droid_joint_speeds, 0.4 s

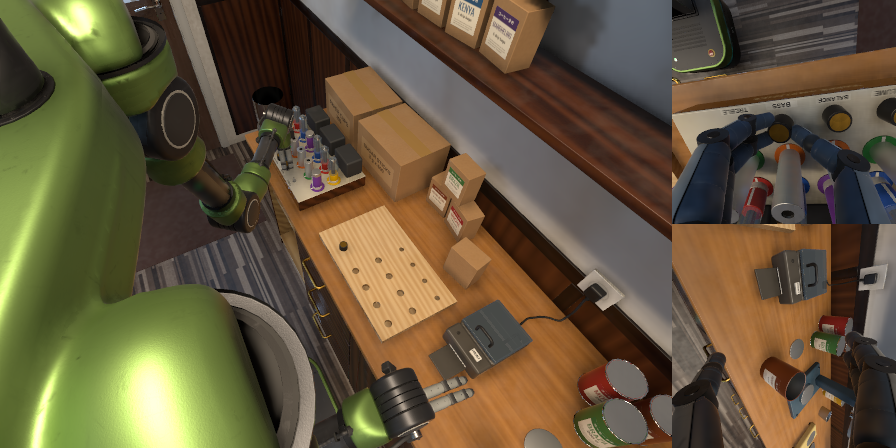R joints 6 -29 141 0 -109 0, 362 -247 207, 68 -7 -73, 73 -8 68, 126, tips 0 -75 146, 12 74 147, -12 74 147. L joints 51 12 85 -16 -65 -151, 385 629 91, -1 -7 -100, 23 97 -7, 15, tips 0 14 143, 12 -19 146, -12 -17 147. Torso joints 781. Base. Camera 143 -291 996, 25 53 -81, 90 -44 -2

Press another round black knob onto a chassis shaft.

[0.00, 0.00, 0.00, 0.00, 0.00, 0.00, 0.00, 0.000, 0.000, 0.000, 0.000, 0.000, 0.000, 0.000, 0.000, 0.000, 0.00, 0.00, -0.02, 0.00, 0.02, 0.01, 0.99, 0.000, 0.000, 0.003, 0.000, 0.003, -0.003, 0.000, 0.001, -0.004, 0.000, 0.000, 0.000, 0.000]
